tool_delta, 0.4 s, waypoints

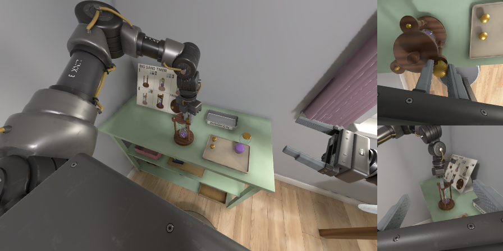R 285 267 201, -76 7 65, 64 -8 76, 110. L -1 448 433, 0 100 0, 78 0 -63, 24. Camera 1451, 0 75 66, 100 0 0

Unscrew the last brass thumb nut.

R500500500 L500500499500500393476
